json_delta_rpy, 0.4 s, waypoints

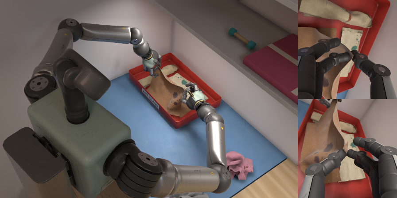R 707 65 156, 46 82 -32, 81 -25 52, 0, tips 0 -11 146, 23 19 146, 0 6 145, -23 20 146. L 731 289 164, 51 1 -86, 86 2 51, 0, tips 0 13 146, 23 -21 147, 0 -2 139, -23 -32 147. Base. Camera -284 -606 1349, 50 47 -73, 69 -73 1

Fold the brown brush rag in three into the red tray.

{"right": {"position": {"x": -16.9, "y": 3.0, "z": 17.0}, "rotation": {"roll": 5.6, "pitch": 6.0, "yaw": -8.2}, "thumb": {"thumb_x": 0.0, "thumb_y": 3.7, "thumb_z": -1.3}, "index": {"index_x": 0.0, "index_y": 0.1, "index_z": -0.1}, "middle": {"middle_x": 0.0, "middle_y": -7.9, "middle_z": -4.0}, "ring": {"ring_x": 0.0, "ring_y": 0.1, "ring_z": 0.0}}, "left": {"position": {"x": -14.4, "y": 1.7, "z": 15.7}, "rotation": {"roll": 0.0, "pitch": 1.4, "yaw": 1.9}, "thumb": {"thumb_x": 0.0, "thumb_y": -5.1, "thumb_z": -1.9}, "index": {"index_x": 0.0, "index_y": 0.1, "index_z": 0.1}, "middle": {"middle_x": 0.0, "middle_y": 7.5, "middle_z": -3.9}, "ring": {"ring_x": 0.0, "ring_y": -0.7, "ring_z": 0.5}}}
